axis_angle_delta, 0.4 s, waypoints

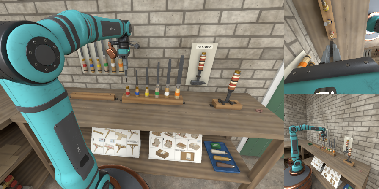R 501 -285 257, 0 0 -100, -92 40 0, 10. Camera -296 -140 507, 83 -26 -49, -31 -95 -1

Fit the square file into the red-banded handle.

position: 0.0 -0.1 -1.1; rotation: -0.71 -0.69 -0.14 0.1; gripper: 0.0
